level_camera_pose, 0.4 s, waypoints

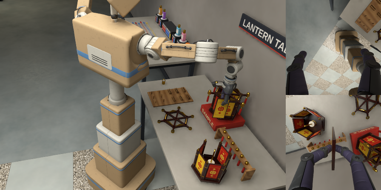R 466 817 987, 1 100 3, 10 -3 99, 0, tips 0 -9 145, 0 7 146. L -158 686 1692, 0 100 0, 79 0 -62, 126, tips 0 75 146, 0 -74 147. Base. Camera 1231, 1 62 79, 100 -2 0
R617704497501600503510497599000t500500500i500500500 L460671673500600500579500438126t500500500i500500500 B500500500

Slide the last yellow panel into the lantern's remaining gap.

R616704497501600503510497599000t500519490i500471482 L460672673500600500579500438126 B483483464
